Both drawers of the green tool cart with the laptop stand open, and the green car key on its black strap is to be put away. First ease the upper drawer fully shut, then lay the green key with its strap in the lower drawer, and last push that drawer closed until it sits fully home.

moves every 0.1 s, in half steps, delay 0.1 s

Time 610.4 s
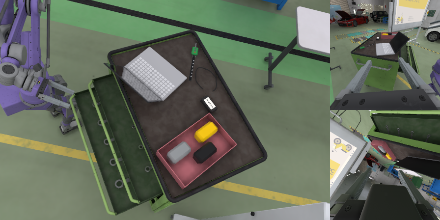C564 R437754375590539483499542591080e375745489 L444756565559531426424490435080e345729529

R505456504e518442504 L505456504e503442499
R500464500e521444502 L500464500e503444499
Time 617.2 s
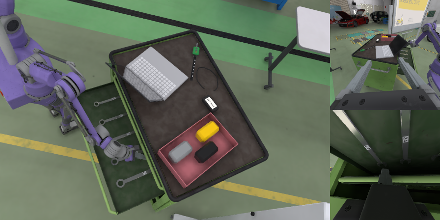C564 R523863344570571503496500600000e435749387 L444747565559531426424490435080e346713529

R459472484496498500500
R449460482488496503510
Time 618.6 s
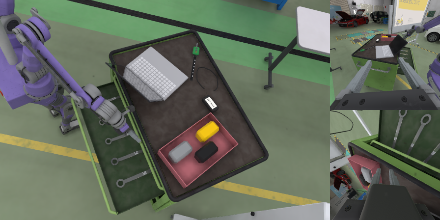C564 R511800354557579476454554570024e400710424 L444747566559531426424490435080e346713529

R528406545482476507500
R531408548483474508505
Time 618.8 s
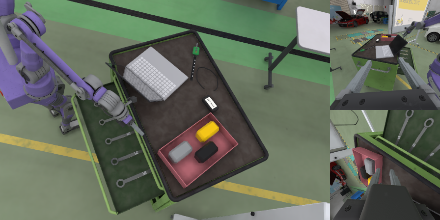C564 R514789359557579476446558562028e396709428 L444747566559531426424490435080e346713529

R535412555483472510500
R537418560481472509505
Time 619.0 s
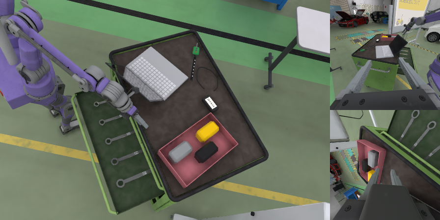C564 R517779365556580477438559551033e394708430 L444747566559531426424490435080e346713529

R542426568482470507500
R543434576482470507505
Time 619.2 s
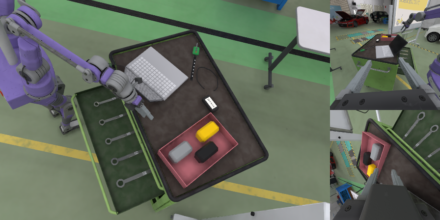C564 R522771373556580477430560539038e393708431 L444747566559531426424490435080e346713529

R547446582482470507500
R549458589481468505506
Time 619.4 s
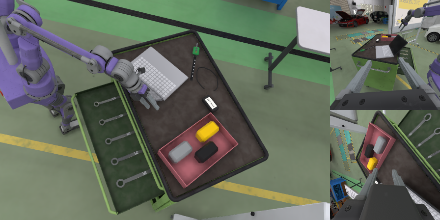C564 R527764382556580478425560527043e394708432 L444747566559531426424490435080e346713529

R551472594481468505500
R550484596482470505506
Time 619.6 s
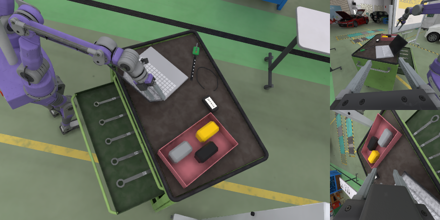C564 R531762389557579478422560516049e395708432 L444747566559531426424490435080e346713529

R552496597483470504500
R552506597484470502505
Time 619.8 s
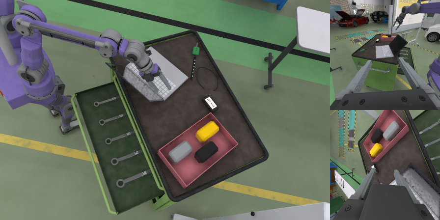C564 R538760403558579480419559499055e399710434 L444747566559531426424490435080e346713529

R549516598485472500500
R547524597485472500505
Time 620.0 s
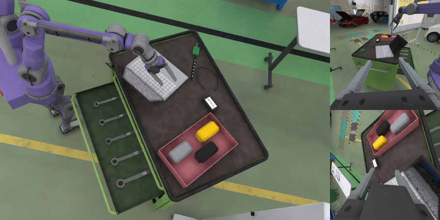C564 R543762414560578481420558487060e402711435 L444747566559531426424490435080e346713529

R548528595485474500500
R548532595485474500504
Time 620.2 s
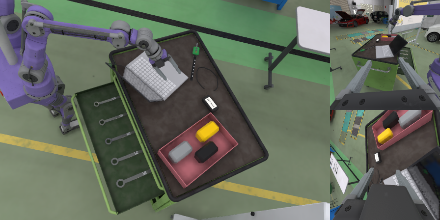C564 R547764422561577482421557477065e404711435 L444747566559531426424490435080e346713529

R546536594484474502500
R544538593482474501503
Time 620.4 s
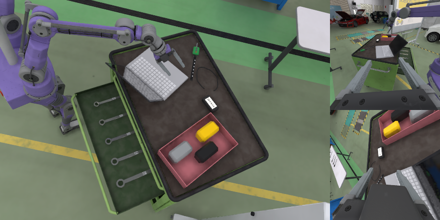C564 R554769435563576484424554464069e411714438 L444747566559531426424490435080e346713529

R543538593482472501500
R543540593480472500503
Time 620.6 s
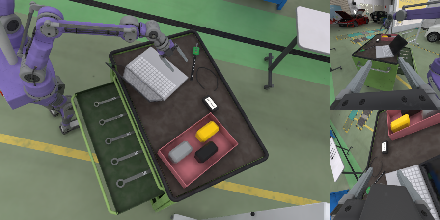C564 R558772443564575485427552455072e414715440 L444747566559531426424490435080e346713529

R543542591478472499500
R543542591478472499500
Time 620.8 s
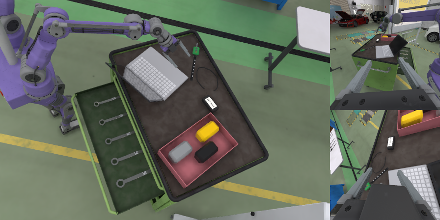C564 R564778456566574486435546440075e421720444 L444747566559531426424490435080e346713529

R542544590478472501500
R540546589476472500503
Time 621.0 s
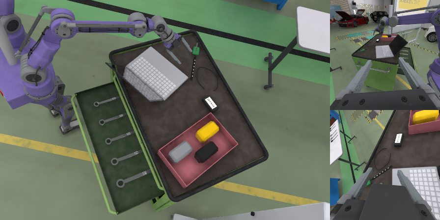C564 R567782463567573486440542432075e424722446 L444747566559531426424490435080e346713529

R537546586475472498500
R536546583475472498500
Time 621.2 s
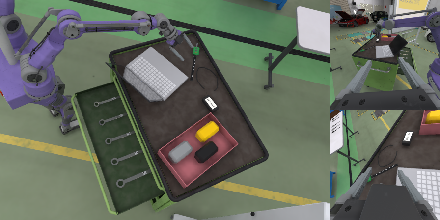C564 R572787473568572486448535422078e429727450 L444747566559531426424490435080e346713529

R537546581474472500500
R535546581474472500500
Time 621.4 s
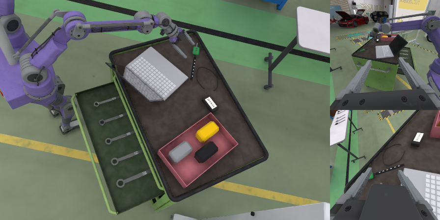C564 R577793485570570487459525412078e436736457 L444747566560531426424490435080e346713529

R534546578475474498500
R533546575475474498500
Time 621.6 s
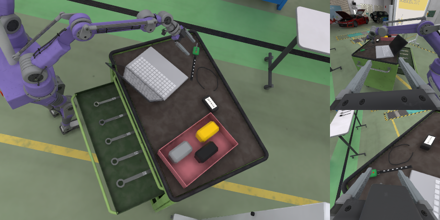C564 R581799493572568487468516406078e440743461 L444747566560531426424490435080e346713529

R528542567477476499500
R524536556481480498500
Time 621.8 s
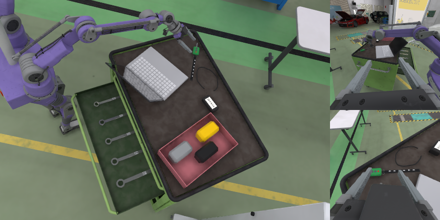C564 R583802500573567488475509403078e442748463 L444747566559531426424490435080e346713529

R517524540487486499500
R510516526492490499500
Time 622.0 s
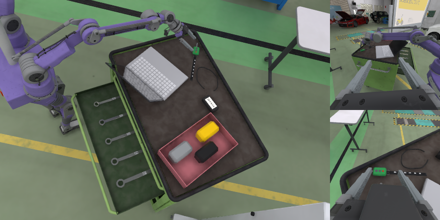C564 R586806505574566488482502402078e445755466 L444747566559531426424490435080e346713529

R503508512
hold
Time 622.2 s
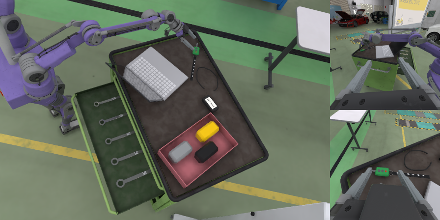C564 R587807507575565489485500401078e447759468 L444747566559531426424490435080e346713529

R501500498500500500500
hold
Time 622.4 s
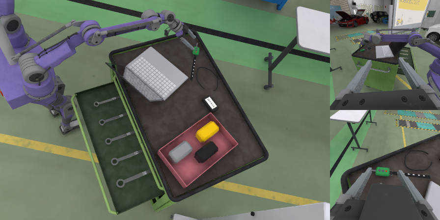C564 R587808508575565489485500401078e447759468 L444747566559531426424490435080e346713529

R503502499
R506510501499500497500
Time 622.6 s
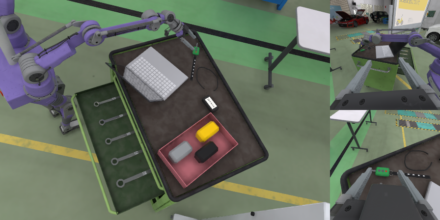C564 R587808507575565489485500401078e447760468 L444747566559531426424490435080e346713529

R514520502500502496500
R525538502499502493500
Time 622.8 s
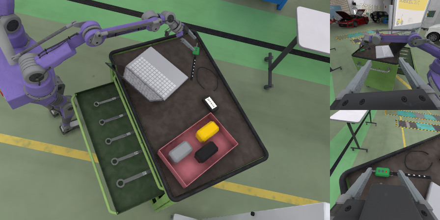C564 R588809507576564488485499401078e447760468 L444747566559531426424490435080e346713529

R530552502500502491500
R523552501499502493500
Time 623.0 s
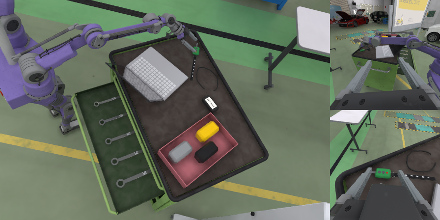C564 R592816508578561487484500401078e450769470 L444747566559531426424490435080e346713529

R513544499500502496500
R504534500
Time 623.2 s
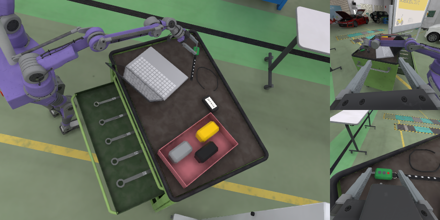C564 R593821508579560487483500401078e451774470 L444747566559531426424490435080e346713529

R500524500500500500486
R500514500
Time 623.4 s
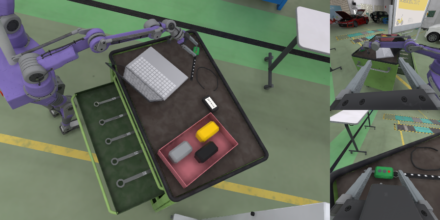C564 R593823508579560487483500401078e451775470 L444747566559531426424490435080e346713529

R500506500
R500502500
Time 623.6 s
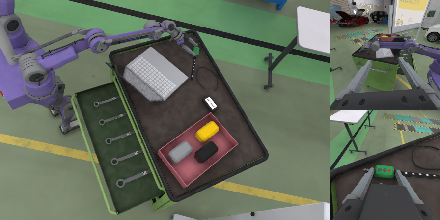C564 R593824508579560487483500401064e451775470 L444747566559531426424490435080e346713529

hold
R500502500500500500460
R500500500500500500460
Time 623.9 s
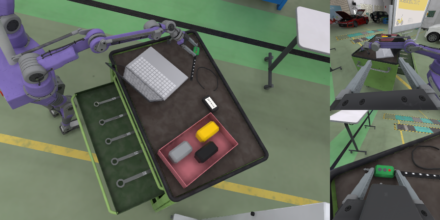C564 R593824508579560487483500401060e451775470 L444747566559531426424490435080e346713529

R500500500500500500490
R500500500500500500490
R500496500500500500490
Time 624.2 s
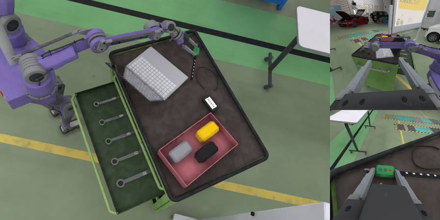C564 R593824508579560487483500401059e451775470 L444747566559531426424490435080e346713529

R500486500
R498470499
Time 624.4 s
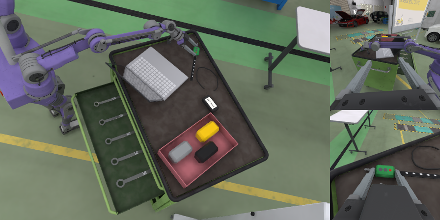C564 R593823508579560487483500401059e451775470 L444747566559531426424490435080e346713529

R494454498
R489448495
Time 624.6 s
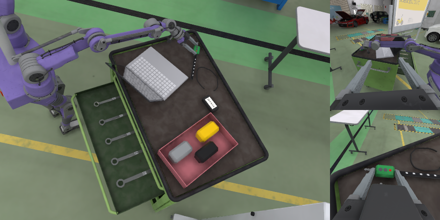C564 R593818508579560487483500401059e450772470 L444747566559531426424490435080e346713529

R482448492
R481456494
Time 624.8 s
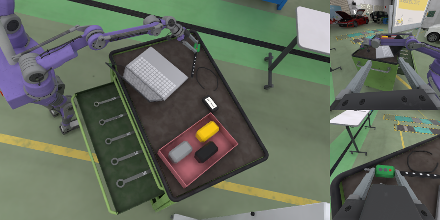C564 R591814507579560487483500401059e450769469 L444747566559531426424490435080e346713529

R485468495
R491482496
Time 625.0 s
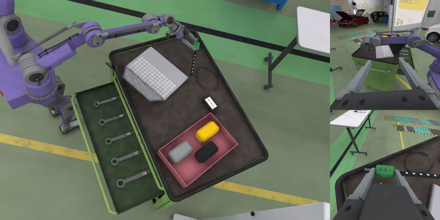C564 R589809506579560487483500401059e448762469 L444747566559531426424490435080e346713529

hold
R500498500
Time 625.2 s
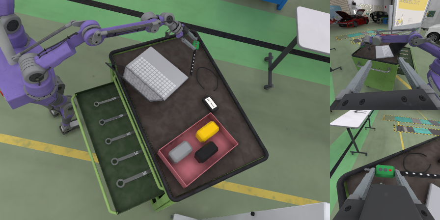C564 R589808506579560487483500401059e446759468 L444747566559531426424490435080e346713529

hold
hold
R498496488
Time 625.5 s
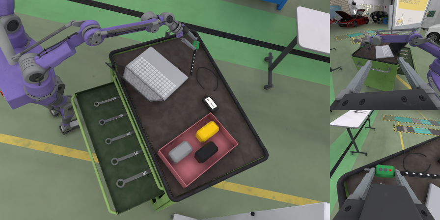C564 R589808506579560487483500401059e446759468 L444747566559531426424490435080e346713529

R494490473499500502500
R490484452500500504500
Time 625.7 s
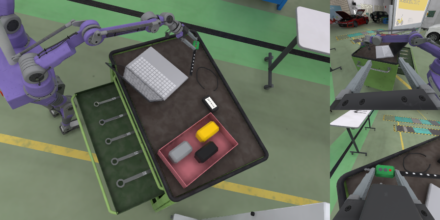C564 R588807504579560486483500401059e446756467 L444747566559531426424490435080e346713529

R485478435501500507500
R481472418501498507500
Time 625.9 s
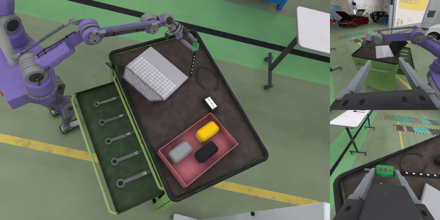C564 R587805498578561487483500401059e444750463 L444747566559531426424490435080e346713529

R477466407501498507500
R475466402500498509500
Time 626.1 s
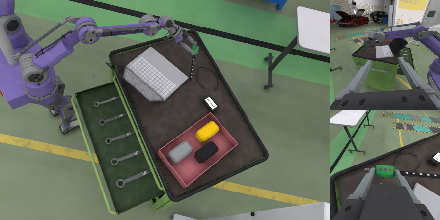C564 R585803491577563487484500401059e442746461 L444747566559531426424490435080e346713529

R473466401500498509500
R472468403501498507500
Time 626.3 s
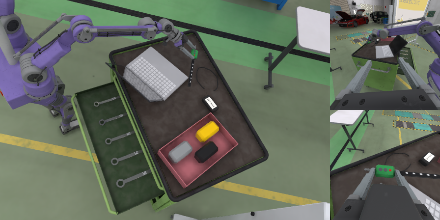C564 R582798478574566489485500401059e437736453 L444747566559531426424490435080e346713529

R472468403501498507500
R471468402499498506500
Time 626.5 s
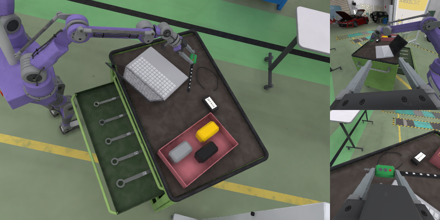C564 R579795470573568489486500401059e435733450 L444747566559531426424490435080e346713529

R471468402499496506500
R468470403499496506500
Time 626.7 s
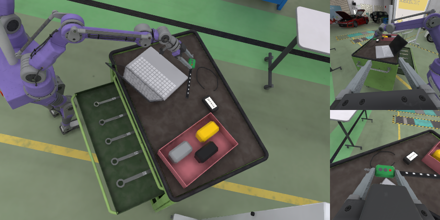C564 R575791456571570491487500401059e430726444 L444747566559531426424490435080e346713529

R468470403500496504500
R465470404500496504500
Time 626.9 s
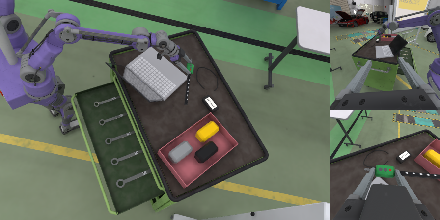C564 R573788448570571491488499401059e428724442 L444747566559531426424490435080e346713529

R465472404500496504500
R463472403500496504500
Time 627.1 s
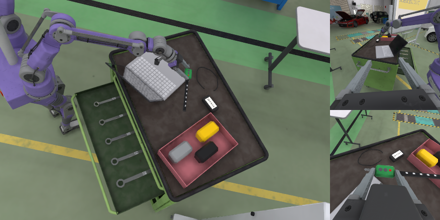C564 R568784434569572493491500400059e422720436 L444747566559531426424490435080e346713529

R461474404500496504500
R461474404501496503500
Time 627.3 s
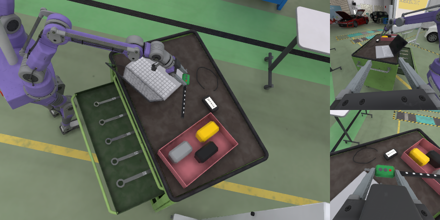C564 R564781424567574495492500400059e418717433 L444747566559531426424490435080e346713529

R461474404499496502500
R458476406499494502500
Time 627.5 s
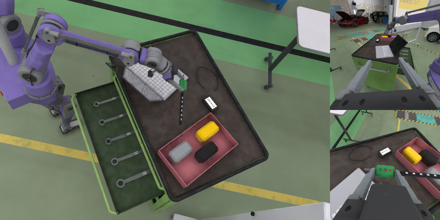C564 R559778413567574496494500400059e415716431 L444747566559531426424490435080e346713529

R457478407499494502500
R456480407499494502500
